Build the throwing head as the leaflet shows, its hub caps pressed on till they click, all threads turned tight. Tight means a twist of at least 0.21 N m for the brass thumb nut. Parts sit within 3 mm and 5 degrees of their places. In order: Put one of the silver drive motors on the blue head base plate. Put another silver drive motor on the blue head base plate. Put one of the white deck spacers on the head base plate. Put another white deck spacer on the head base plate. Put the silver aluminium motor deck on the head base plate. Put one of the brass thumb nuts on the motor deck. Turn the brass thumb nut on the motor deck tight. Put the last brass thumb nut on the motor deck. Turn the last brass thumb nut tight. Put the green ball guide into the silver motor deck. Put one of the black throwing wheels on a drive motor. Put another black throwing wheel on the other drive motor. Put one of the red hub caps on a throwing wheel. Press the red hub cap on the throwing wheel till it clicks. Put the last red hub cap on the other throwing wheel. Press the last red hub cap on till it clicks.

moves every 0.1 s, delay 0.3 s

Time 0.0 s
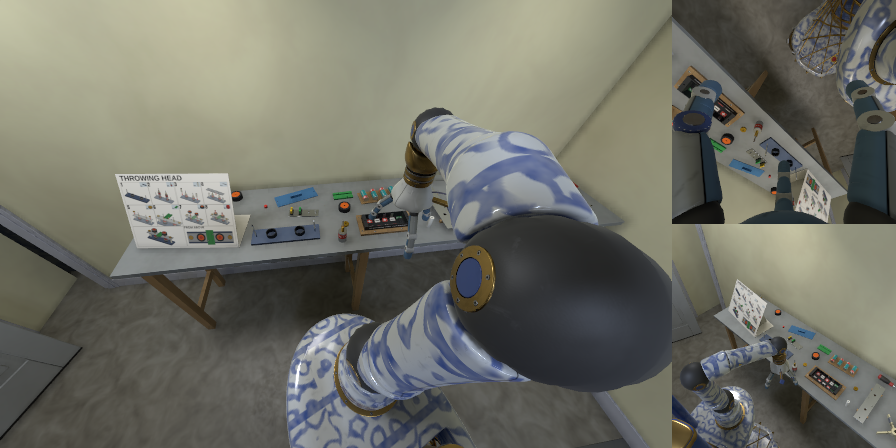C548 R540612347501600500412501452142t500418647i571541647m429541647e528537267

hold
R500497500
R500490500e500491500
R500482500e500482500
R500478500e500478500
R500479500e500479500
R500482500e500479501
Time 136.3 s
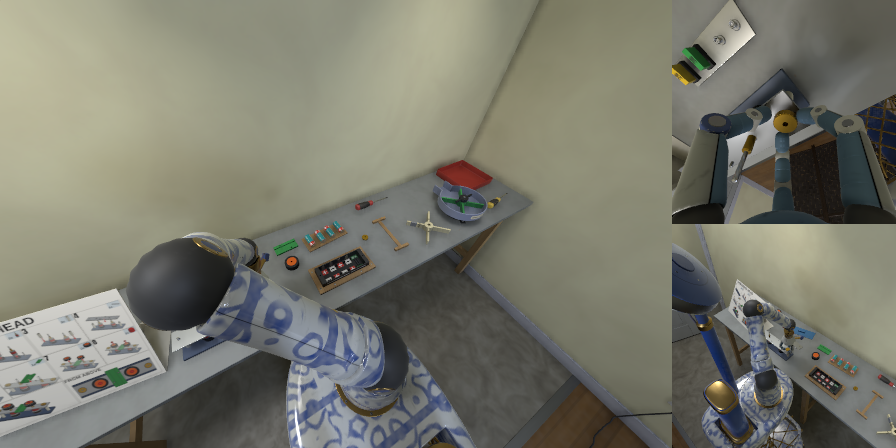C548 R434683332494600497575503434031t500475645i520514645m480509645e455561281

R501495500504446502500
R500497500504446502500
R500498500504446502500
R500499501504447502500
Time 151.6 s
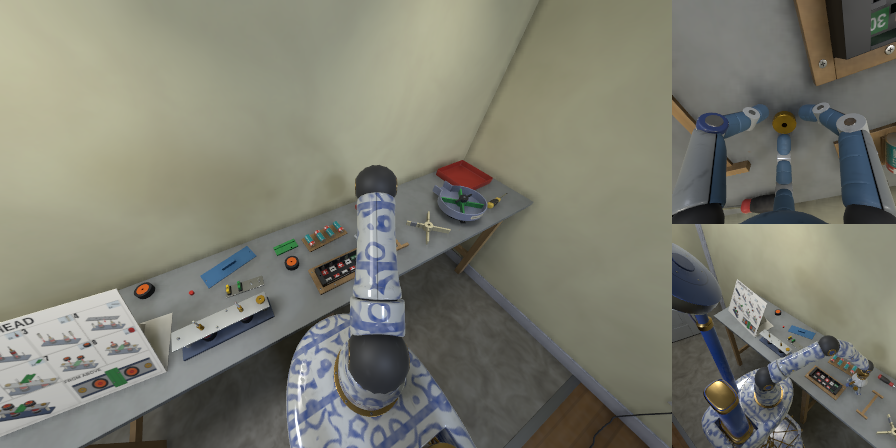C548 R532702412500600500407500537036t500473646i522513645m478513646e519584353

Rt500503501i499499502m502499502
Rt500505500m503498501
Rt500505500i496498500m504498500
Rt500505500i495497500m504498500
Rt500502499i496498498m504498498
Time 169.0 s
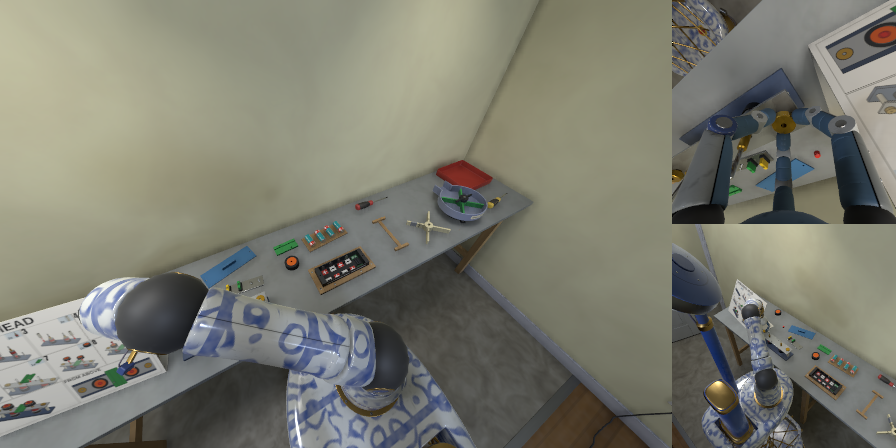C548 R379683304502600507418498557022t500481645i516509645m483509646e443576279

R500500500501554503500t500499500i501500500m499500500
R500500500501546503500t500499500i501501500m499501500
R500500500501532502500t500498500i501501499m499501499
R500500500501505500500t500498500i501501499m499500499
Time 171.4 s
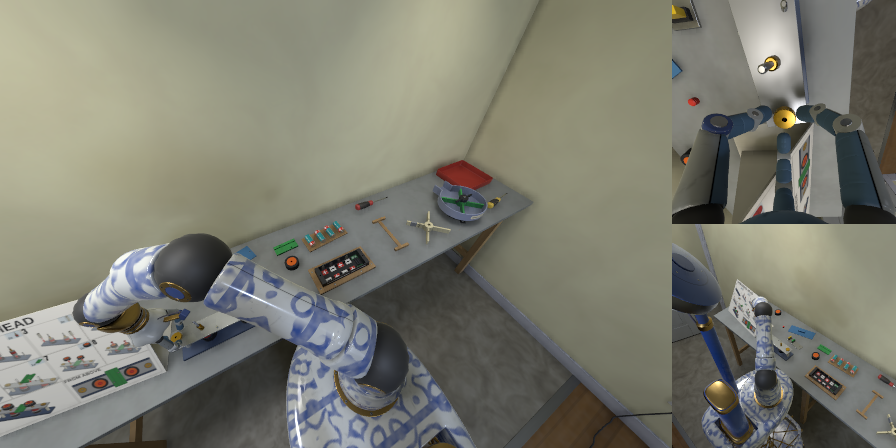C548 R379681304502600507488507401033t500475647i522512646m479512646e447574295

R500501499499466498500m503498500
R500500500500481499500t500502499i498499499
Rt500505498i493496497m507497497
Rt500509496i488493494m512494494
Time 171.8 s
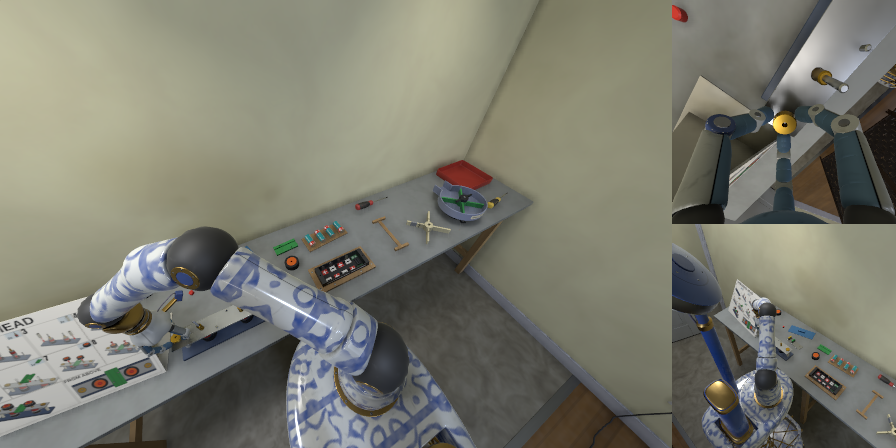C548 R379683304502600507558504419028t500479647i519511646m481511646e447577300

Rt500511495i486492493m515492493
R501499500500502500500
R501499500500514501500
R501499500500528502500
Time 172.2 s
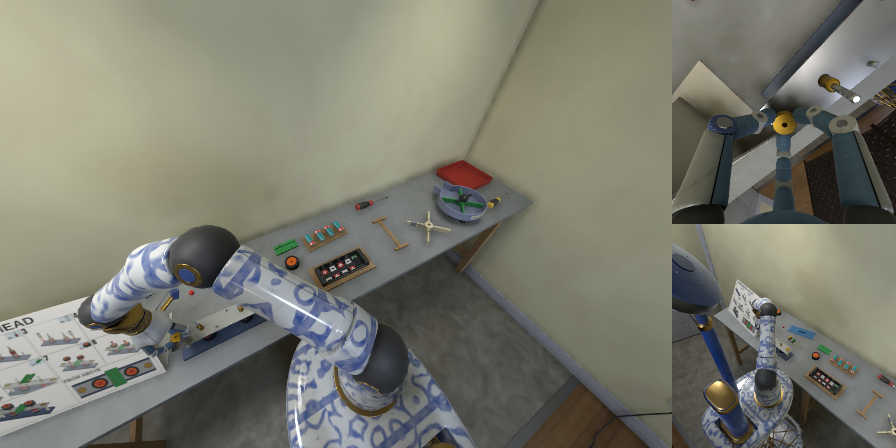C548 R379683304502600507566504425023t500481646i517510646m482509645e447577301

R500499500500541502500t500509496m513493493
R500499500501550503500
R501499500501554504500
R500499500501555504500i486494493m511491494
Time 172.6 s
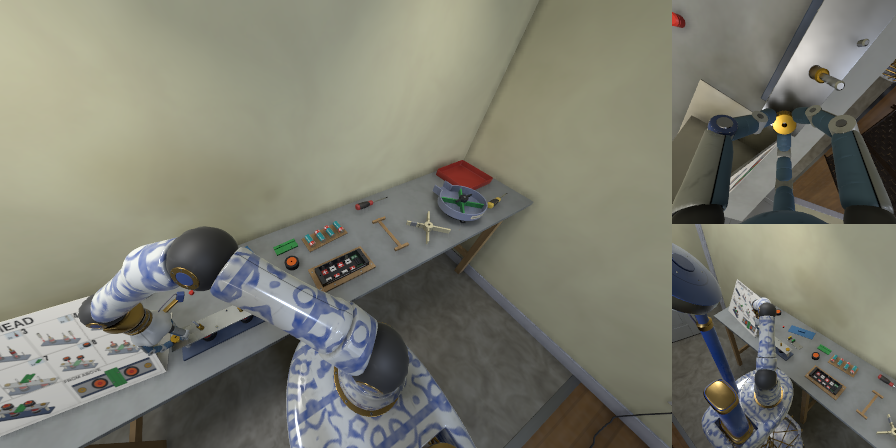C548 R379683304502600507542505409022t500482645i517509645m483510646e447576300

R500499500501555503500
R500499500501555503500
R500499500501555503500
R500499500501554504500
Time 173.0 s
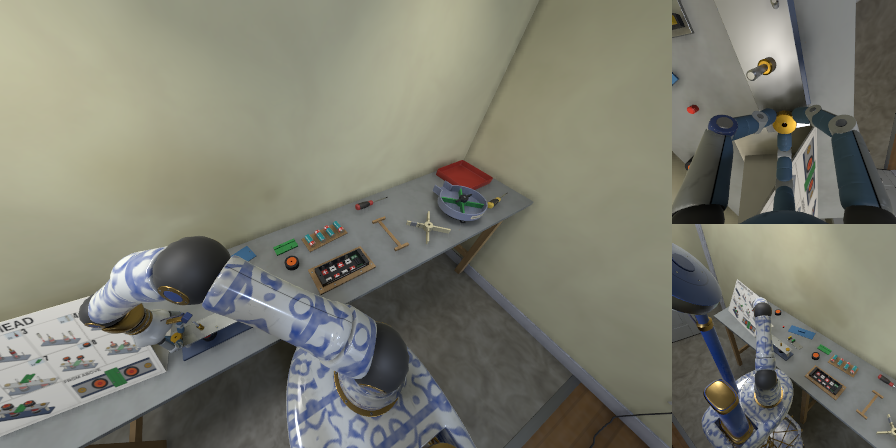C548 R379683304502600507471507404022t500481645i518509645m484510645e446575294

R500500500502555504500e497499481
R500499500501555503500
R500499500501555503500i486495494
R500500500501554504500
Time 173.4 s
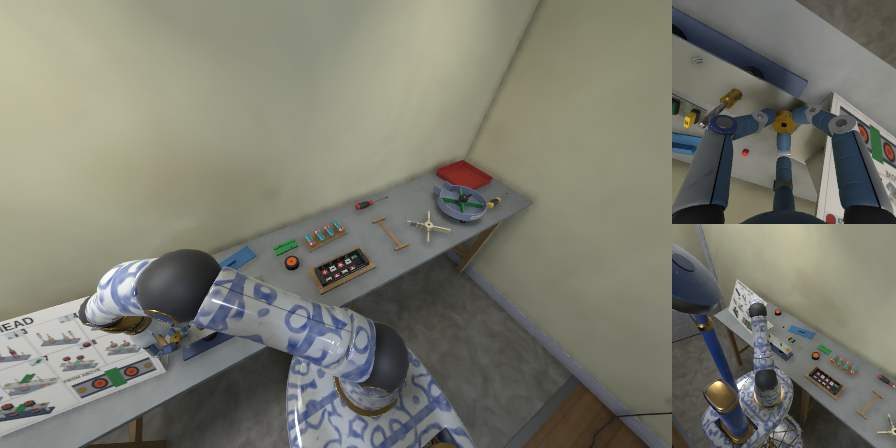C548 R379683304502600506410505458022t500481646i517509645m483509646e445575288

R500500500502555504500
R500500500502555503500
R500500501501555503500
R500500501501555504500t500507497i490496496m510493495
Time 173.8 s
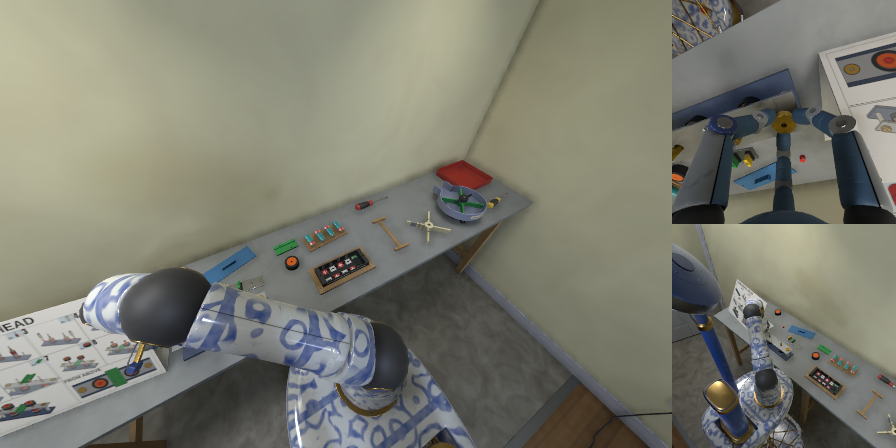C548 R379683304502600506412499548022t500481645i517510645m483509646e444575281

R500500500501554504500t500502499i497499499m503498499e497506482
R500500500501553503500t500499500i501500500m500501500
R500500500501545502500t500499500i501501500m499501500
R500500500501532502500t500498500i501501500m498500500
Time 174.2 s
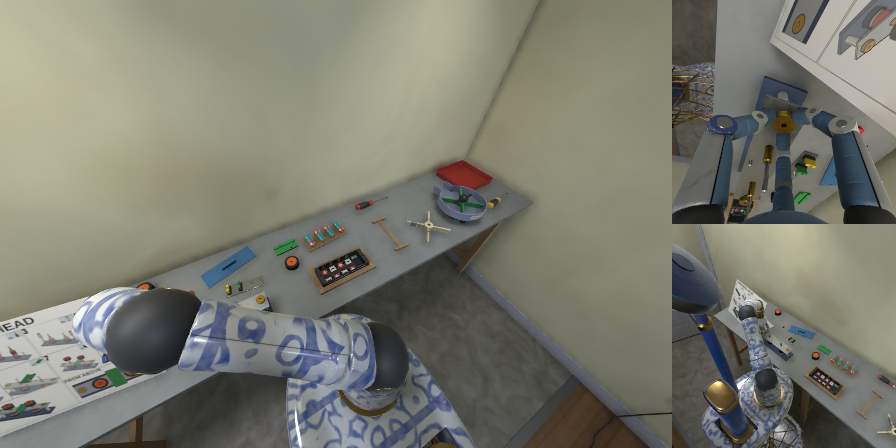C548 R379683304502600506477494597023t500481645i517510645m482509646e443577275

R500500500501506500500t500498500i502501500m498500500
R500499500500479499500
R501496501499459498500i500501500
R501493500499449497500t500498500i501501500m499501499
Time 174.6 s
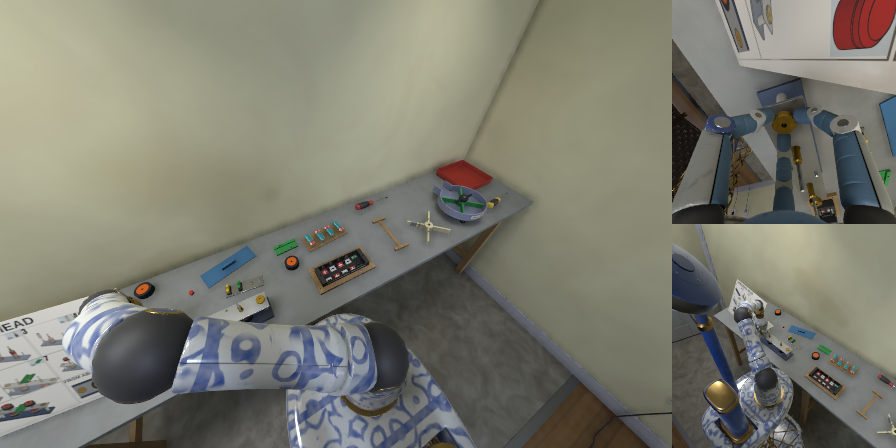C548 R379683304502600507534493594027t500479646i518511646m480511647e442579269

R500493500499445497500t500498501m499501500
R500495500499445496500t500498501i502501501
R500496501499445496500
R500497500499445497500t500499500m499501500
